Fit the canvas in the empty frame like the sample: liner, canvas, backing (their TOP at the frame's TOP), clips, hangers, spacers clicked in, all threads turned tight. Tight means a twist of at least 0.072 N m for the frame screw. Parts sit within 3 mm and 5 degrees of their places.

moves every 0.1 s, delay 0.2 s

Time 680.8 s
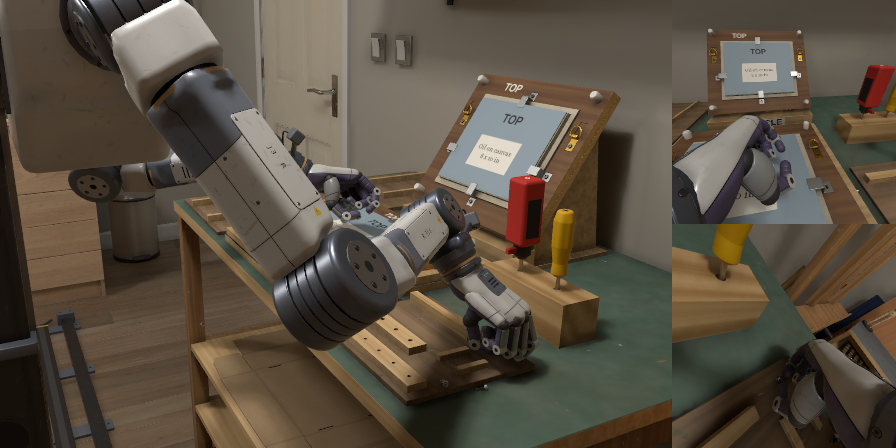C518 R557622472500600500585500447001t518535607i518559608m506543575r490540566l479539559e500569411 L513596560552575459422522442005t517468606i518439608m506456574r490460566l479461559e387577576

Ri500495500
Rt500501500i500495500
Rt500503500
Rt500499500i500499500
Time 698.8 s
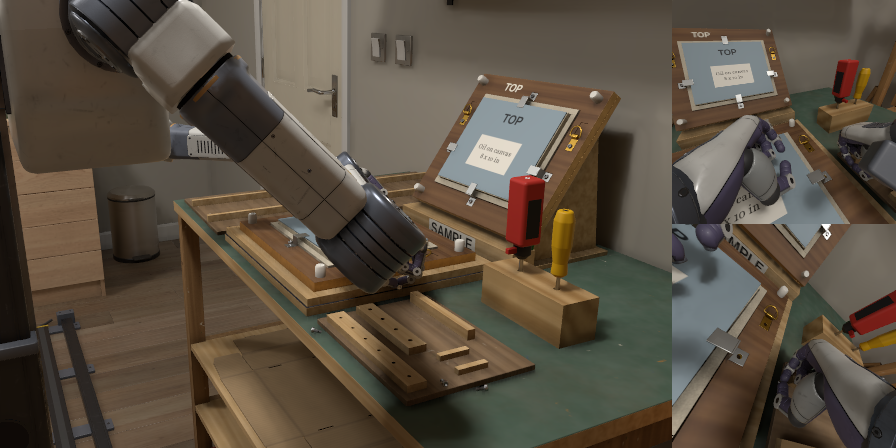C518 R526616524502600492596500527000t518537607i519551608m507544565r490542558l478541552e509565438 L514597560538578449409522465005t517468606i518439608m507456574r490459566l479461559e393563595

R497500485499533500500i501497499e486511515 L500500500
R497500485499533500500i501496498e486510515
R497500488500530500500t501504498m500500499e492504514
R497500494501522500500t501503499r500500499l500501499e524476512
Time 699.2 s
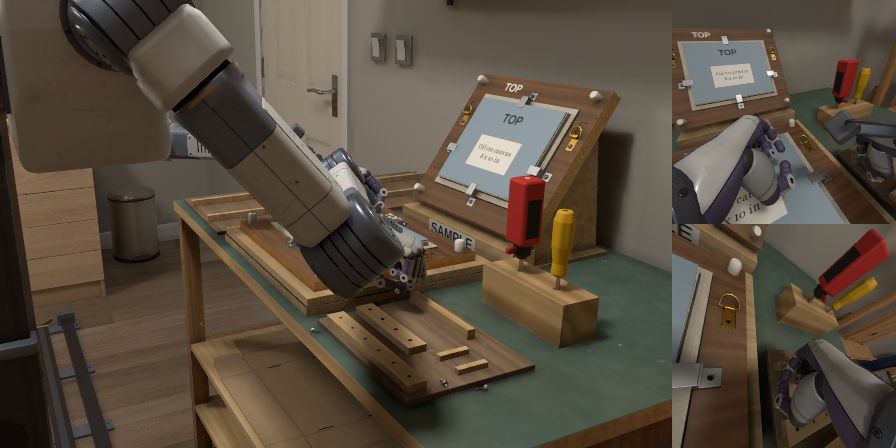C518 R525616518498600492598500481000t517537606i519552609m506544567r490542560l479540554e504569443 L514597560538578449409522465005t517468606i518439608m507456574r490459566l479461559e393563595

R499501493499515500500e539462509
R503500490498512500500t501502499e526473505
R501501492499511501500t501503499m500500501r500500501l500499501e512487503
R499500495500510501500t501502499e509489504
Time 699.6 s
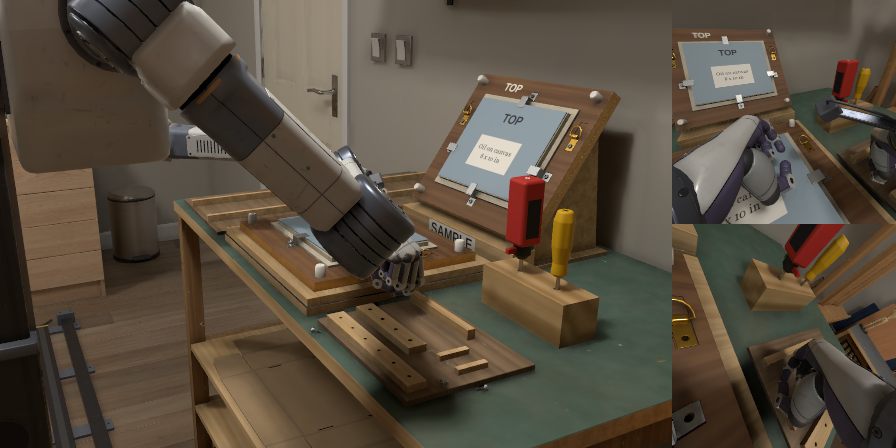C518 R524616514496600493586500449000t517538606i519552609m506544566r490542559l478541553e510562448 L514596561538577449409522465005t517468606i518439608m507456574r490459566l479461559e393563595

R499501495500509500500e509488504
R500506495500509500500e505493504
R500511496500509500500i500497498m500500501e500499503
R499512498e498502503
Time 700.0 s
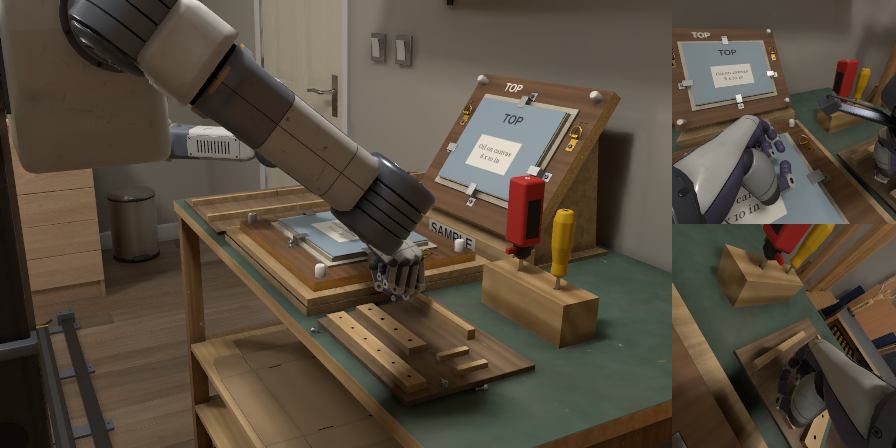C518 R524617511495600494577500437000t518537606i519551609m506544567r490542560l478540554e514557449 L514596560538577449409522465005t517468606i518439608m507456574r490459566l479461559e393563595

R499511499
R500507500
hold
hold
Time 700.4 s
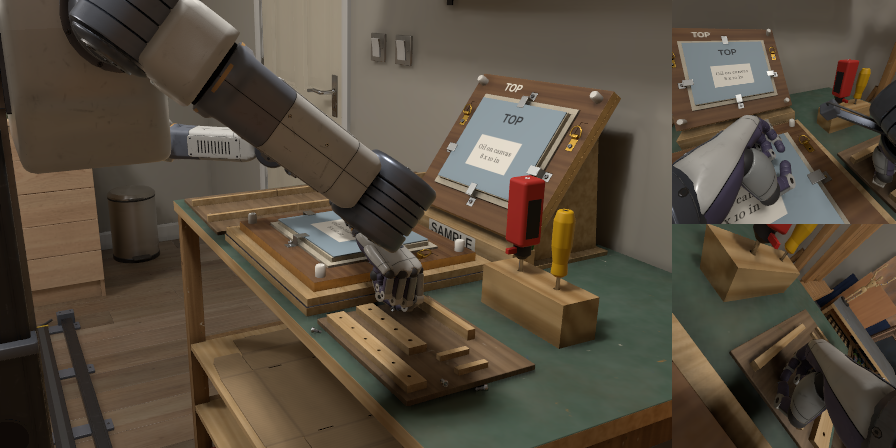C518 R524621510494600494572500430000t518537606i519551609m506544568r490542560l478540554e514557450 L514597560538578449409522465005t517468606i518439608m507456574r490459566l479461559e393563595

hold
Rt500501500i500499499
Rt501500500i500499500
Rt500498500i500502500
Rt500495501i499505501
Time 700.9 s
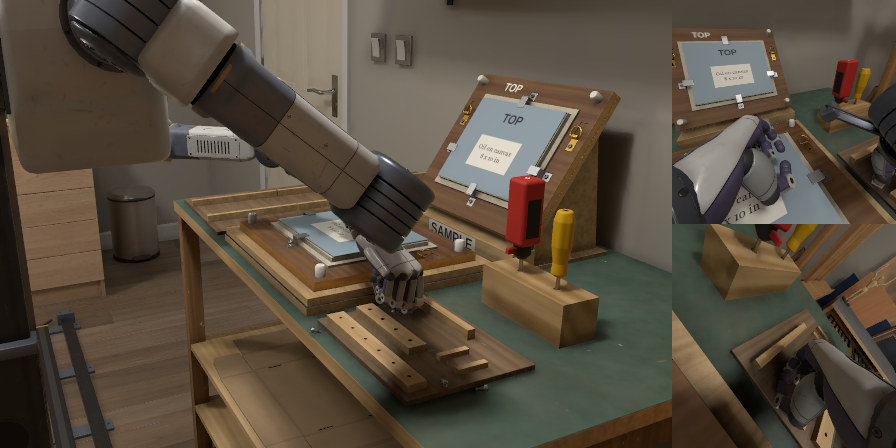C518 R524622510494600494572500431000t518537606i519551608m506544568r490542560l478540554e514558450 L514596560538577449409522465005t517468606i518439608m507456574r490459566l479461559e393563595

Rt499489500i498515500m500500502r500499502l500500501
Rt499492500i498517500m500499503r500498503l501499502
Rt499497500i498515499m500499504r500498503l501499504
Ri499509499m500500504r500499503
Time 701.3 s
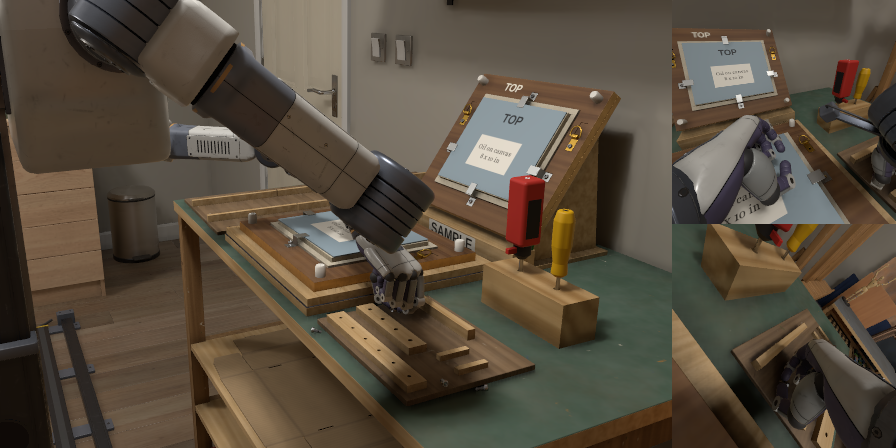C518 R524622510494600494572500431003t518532607i519556608m506544568r490542560l478540554e514558450 L514596561538577449409522465005t517468606i518439608m507456574r490459566l479461559e393563595

R500497500i499503500
R500492500i500497501r500500502l500500502
R500491500i500494501m500500501e505493501
R500495500e510486504
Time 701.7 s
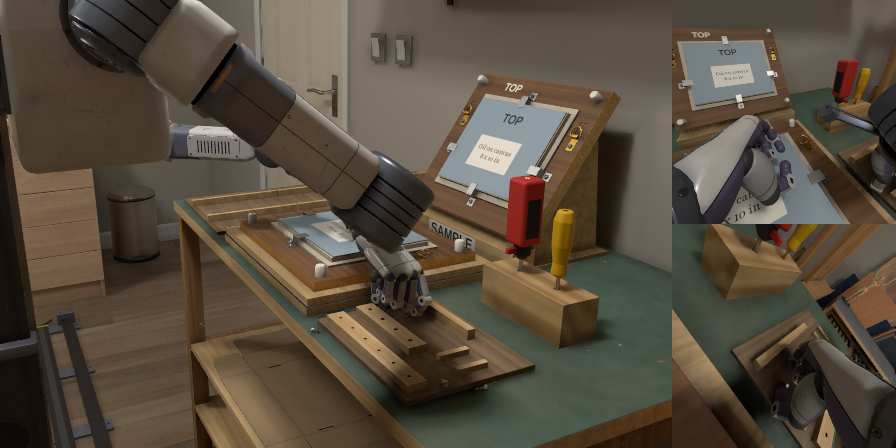C518 R524622510494600494572500431014t517528607i517572607m506544573r490540564l479539558e514558450 L514596560538578449409522465005t517468606i518439608m507456574r490459566l479461559e393563595

Ri500497500e513481506
Re513480507
R500499500500496500500t501503500i501496500e514476506
R500495501500481500500e516474499
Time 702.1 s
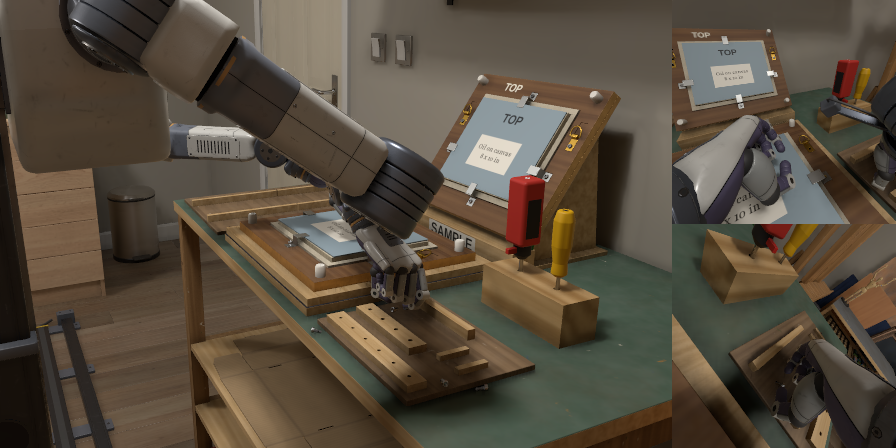C518 R524619510494600494572500431011t517529607i517566608m506543574r490540566l479539560e517552451 L514596560538578449409522465005t517468606i518439608m507456574r490459566l479461559e393563595

R500493501501469501500t500500499i500498499e516477489
R500495500501468501500t500502498i500497498m500500498r500501498l500500498e513482485
R500498500501471500500t500501500i500499500m500500501r500500501l501500500
R500499501501471500500t500501500i500498500m500500499r500501500l500500499
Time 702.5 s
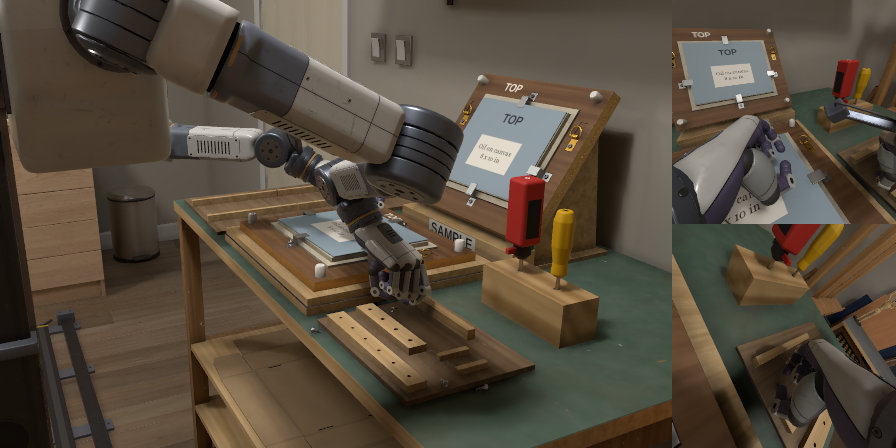C518 R524618511496600493587500450007t518531606i518563608m506543574r490540566l479539560e523543451 L514597561538577449409522465005t517468606i518439608m507456574r490459566l479461559e393563595

R500499501501469500500t500499501i500500501m500500501r500500501l500500501
R500499501501466500500t500500501
R500499500501464500500
R500499500501463500500t500501500
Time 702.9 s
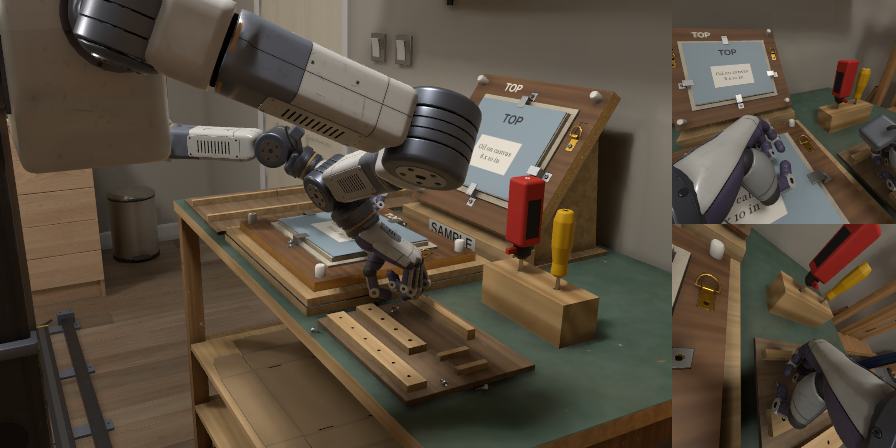C518 R524617511499600493600501492005t518532606i518561608m506543573r490540565l479539559e527537444 L514596561538577449409522465005t517468606i518439608m507456574r490459566l479461559e393563595

R500499500501463501500
R501499501501463501500e507478476
R501499501502463501500
R500499501501463501500e506475482
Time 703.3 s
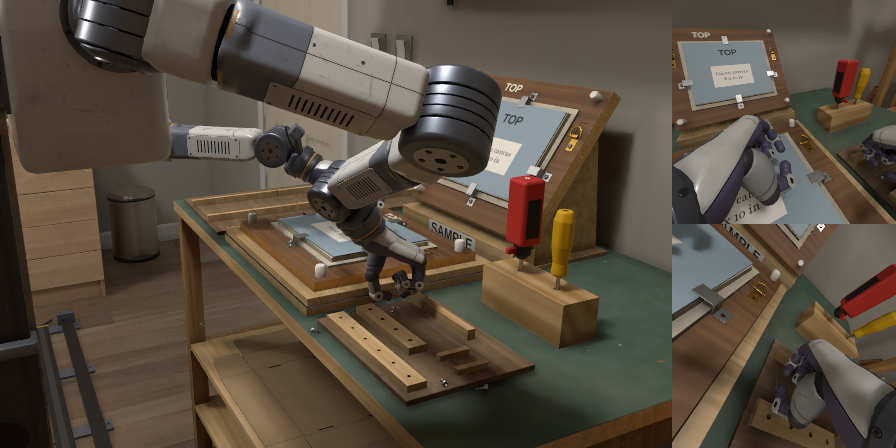C518 R524617511502600494590501544005t518532607i518561608m506543574r490540566l479539560e531530434 L514596560538577449409522465005t517468606i518439608m507456574r490459566l479461559e393563595

R500499500501463501500
R501499501501463501500e505472497
R501499501501463502500
R501499501500464502500e505465517
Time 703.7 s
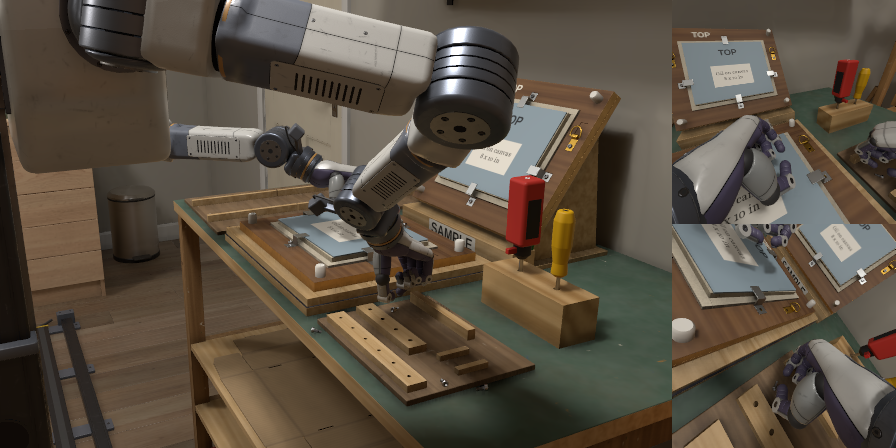C518 R524616511503600497554501584005t518532606i518561608m506543574r490540566l479539560e533521427 L514597560538577449409522465005t517468606i518439608m507456574r490459566l479461559e393563595

R501499501500465502500
R501498502500468501500
R500498502501472501500
R500499502501472502500e499489521
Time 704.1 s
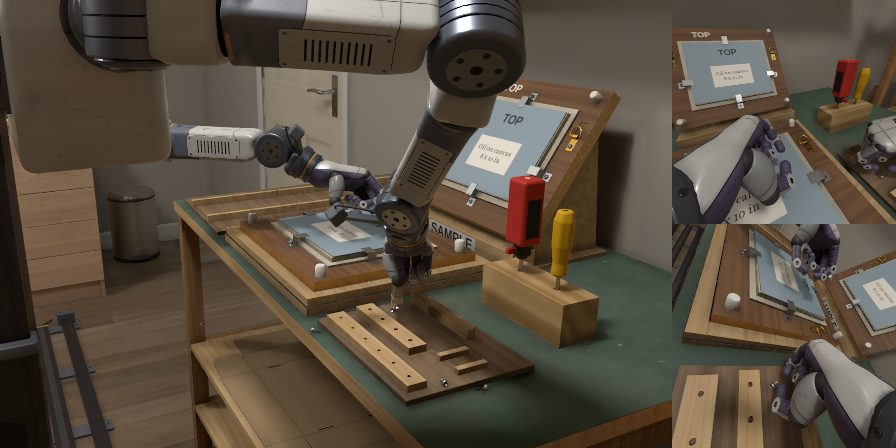C518 R525616512503600499505501600005t518532606i518561608m506543574r490540566l479539560e535507433 L514597560538578449409522465005t517468606i518439608m507456574r490459566l479461559e393563595

R500499500500467502500e498495520
R500500499498466502500e498502516 Le500502500
R500500500499470501500
R501498501500476501500e500510505 Le500497498
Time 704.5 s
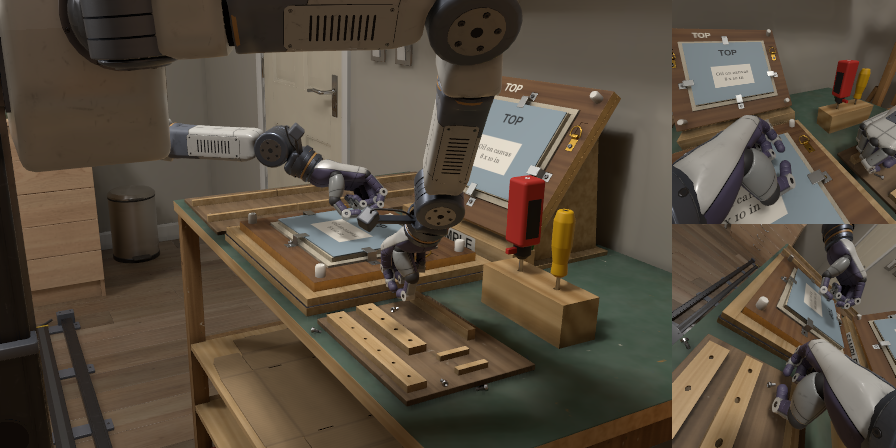C518 R525615512502600501461500592005t518532606i518561608m506543574r490540566l479539560e534502443 L514596560538578449409522465005t517468606i518439608m507456574r490459566l479461559e393563595

R499501500500483501500e500513500 Le501501498
R500500500500490501500
R499500500500495500500
hold
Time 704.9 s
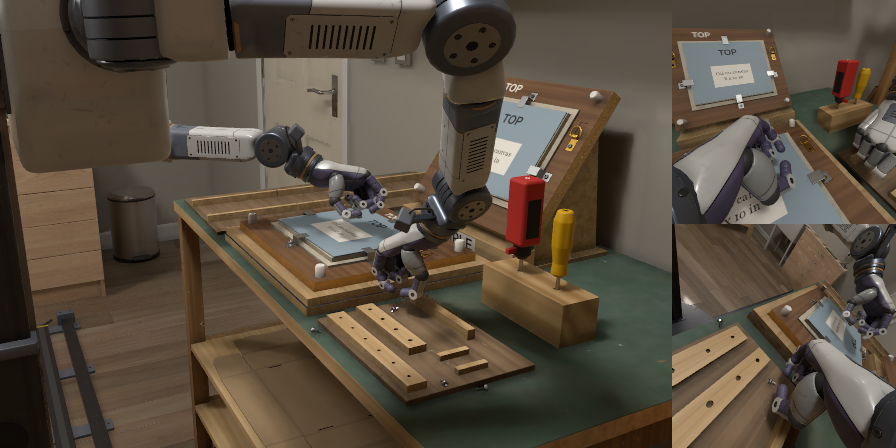C518 R525615512501600500431500572005t518532606i518561608m506543574r490540566l479539560e534505445 L514596561538577449409522465005t517468606i518439608m507456574r490459566l479461559e393563595

R500500500500500500500
hold
hold
hold
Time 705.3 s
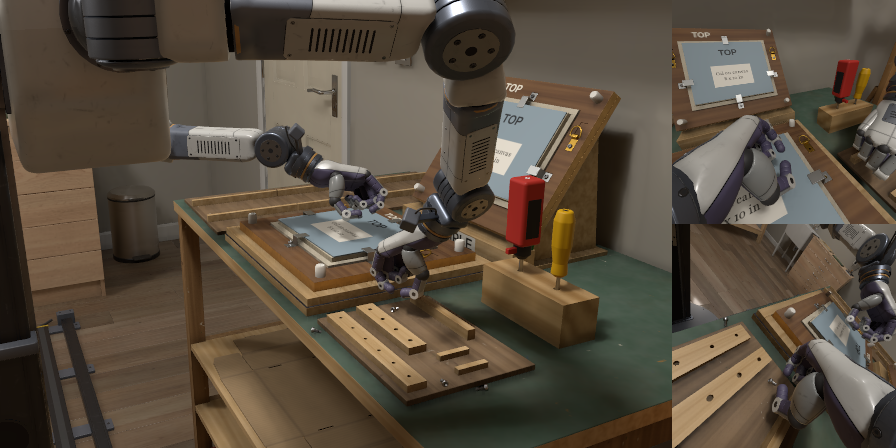C518 R525615512500600500428500569005t518532606i518561608m506543574r490540566l479539560e534506446 L514596561538577449409522465005t517468606i518439608m507456574r490459566l479461559e393563594

R500504501500498500500e500508499
R499508502500495500500e499512499
R498513501500492500500e499519503
R499515502500491500500e498520504 Le500500501
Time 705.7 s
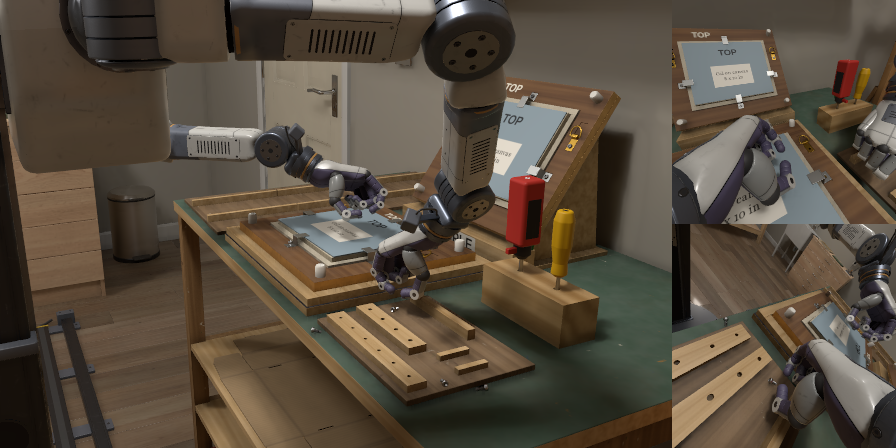C518 R525616512500600500427500569005t518532606i518561608m506543574r490540566l479539560e534507445 L514596560538577449409522465005t517468606i518439608m507456574r490459566l479461559e393563594

R499514501e498520502
R500508501500498500500e498511498
R499505499
hold
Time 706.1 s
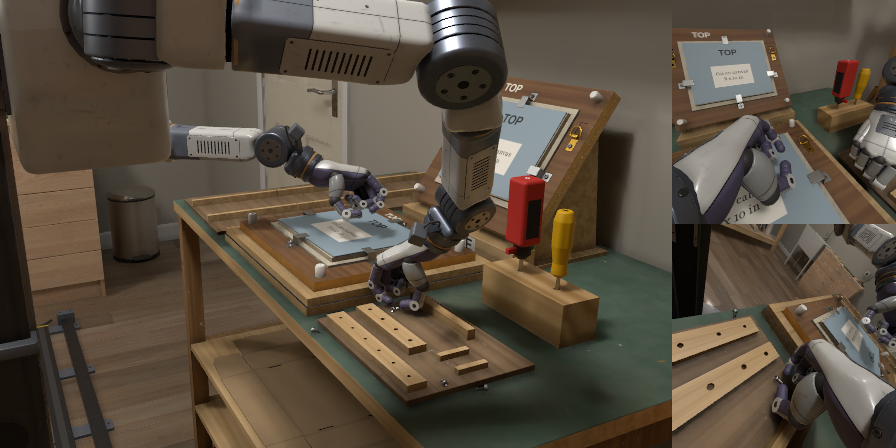C518 R525621513500600500421500561005t518532606i518561608m506543574r490540566l479539560e533515446 L514596561538577449409522465005t517468606i518439608m507456574r490459566l479461559e393563595

Ri500501500
Rt500505500i500496500
hold
hold
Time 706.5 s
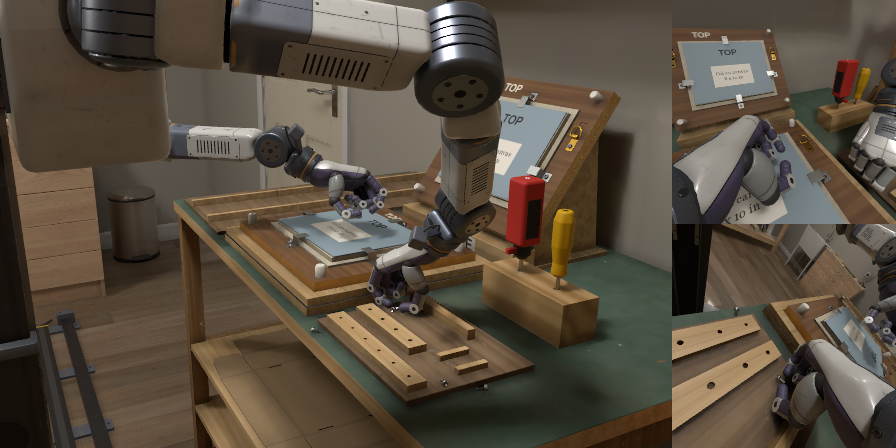C518 R524622513500600500420500560004t518533606i518561607m506543574r490540566l479539560e533516446 L514597561538578449409522465005t517468606i518439608m507456574r490459566l479461559e393563595

Ri501496501
Rt500501500i501496501
Rt500501500i501496501
Rt500502500i500495500
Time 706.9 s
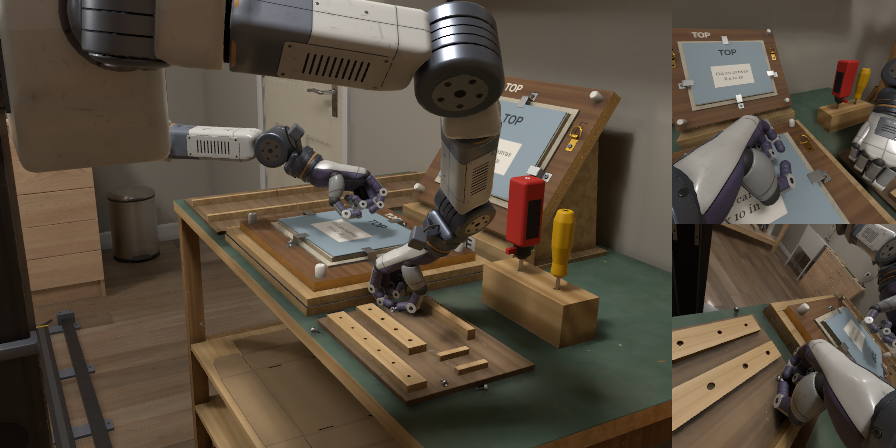C518 R524622513500600500420500560000t518537606i519556608m506543574r490540566l479539560e533516446 L514596560538577449409522465005t517468606i518439608m507456574r490459566l479461559e393563595

Rt500504500
Rt500501500i499500500
Rt500501499i500498499l500500499
Rt501503497i501496497m500500497r500500497l501500497
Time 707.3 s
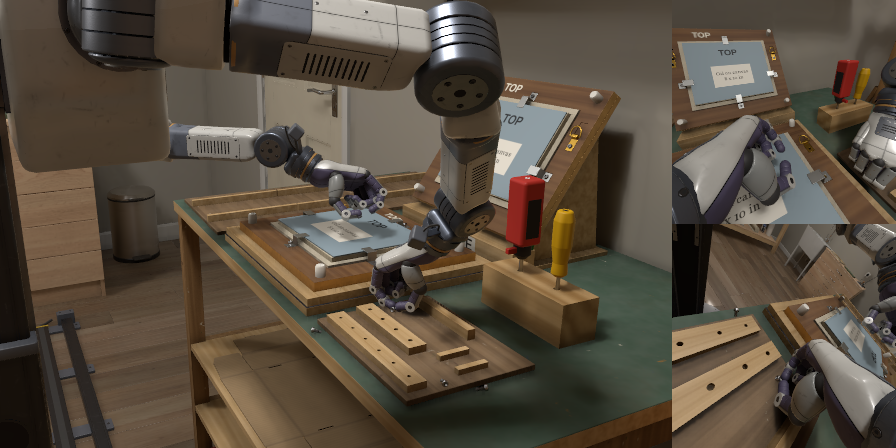C518 R524622513500600500420500560000t517539607i519553608m506543574r490540566l479539560e533516446 L514596560538577449409522465005t517468606i518439608m507456574r490459566l479461559e393563595

Ri501496498
Rm500500497r500500497l501501497
Rm500500497r500500497l501500497
Rm500500497l500500498
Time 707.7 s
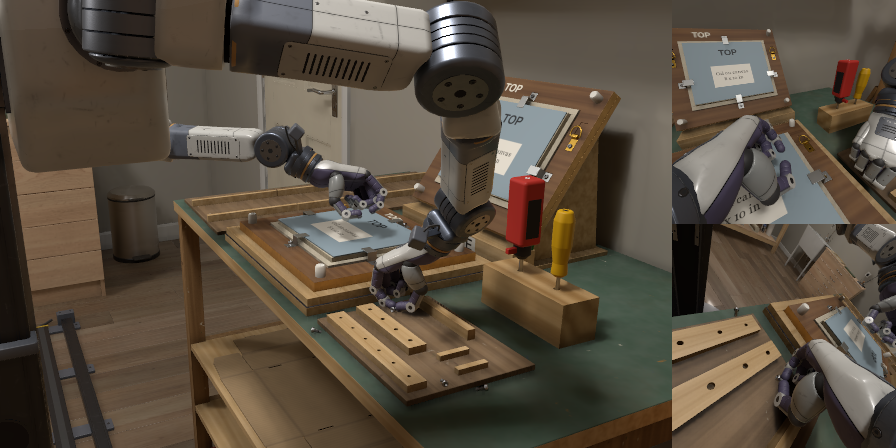C518 R524622513500600500420500560000t518538606i519553607m507543571r490540563l479539557e533516446 L514596561538577449409522465005t517468606i518439608m507456574r490459566l479461559e393563595

Rm500500497r500500497l500500498
hold
Rm500500497r500501498l500501498 L500500500500499500500
R501498499 L500500499500495501500
R500493500e501496494 L499500498501490501500
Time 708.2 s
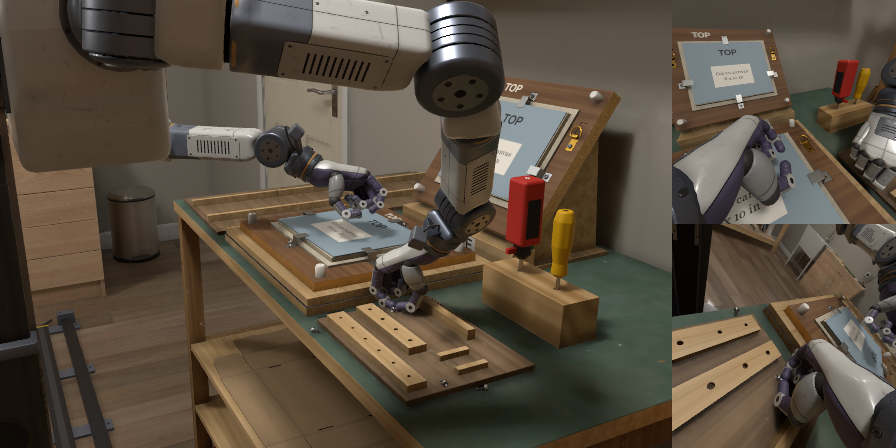C518 R524622513500600500420500560000t518538606i519553607m507544568r491540560l479539554e533516446 L514596560538577449409522465005t517468606i518439608m507456574r490459566l479461559e393563595

R500481502t500504498m500501499r499501499l500501499e502492489 L498500497501486501500
R499469504e503486486 L498500498501485501500
R499461507499502501500e503479489 L498500499501487501500
R498461509498504503500e502475496 L499500500501491500500
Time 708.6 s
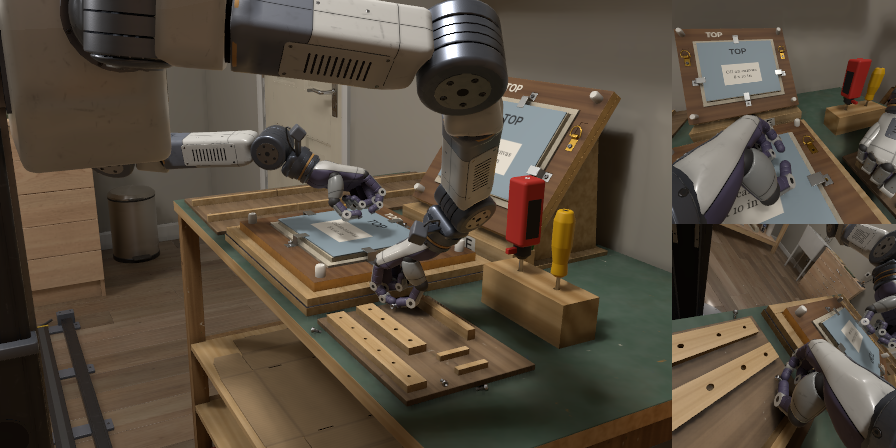C518 R524619513500600500420500560000t518538606i519552608m507544565r490541558l479540552e533515444 L514596560543578455414521454005t517468606i518439608m507456574r490459566l479461559e391570587

R499470516496511507500
R498482522494518511500
R497492527492525515500 L500501500
R497496530491529517500
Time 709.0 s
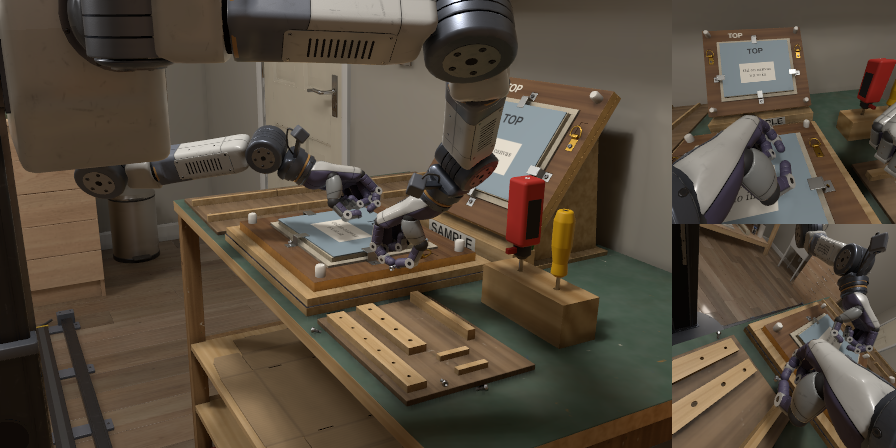C518 R524603517496600498425498567000t518539606i519552608m507544565r490542558l478541552e534506442 L514596560548579462421521443005t517468606i518439608m507456574r490459566l479461559e389576578

R497499530491531518500
R497500530492531518500
R497500529494531519500
R496500529497531519500
